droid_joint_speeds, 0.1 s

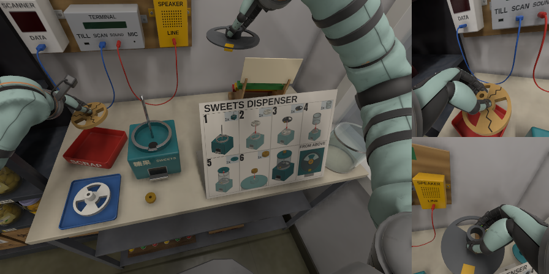R joints 76 63 -23 112 108 -137 153, 541 -240 419, 38 38 -84, 70 -71 0, 29, tips 13 16 105, 18 58 105, 3 59 105. L joints 55 39 -27 98 58 -95 117, 635 155 206, 30 -49 -82, -84 -54 1, 12, tips 13 -26 104, 18 -50 105, 3 -53 105. Torso joints 245. Base. Head -19 42. Camera 137 -28 568, 61 -24 -75, -32 -95 4

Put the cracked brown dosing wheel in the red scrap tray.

[0.00, 0.00, 0.00, 0.00, 0.00, 0.00, 0.00, 0.82, 0.000, 0.000, 0.000, 0.000, 0.000, 0.000, 0.000, 0.000, 0.000, -0.30, -0.08, -0.09, -0.27, -0.54, 0.51, -0.07, 1.00, 0.000, 0.000, 0.000, 0.000, 0.000, 0.000, 0.000, 0.000, 0.000, 0.000, 0.000, 0.000, 0.00, 0.00, 0.00]
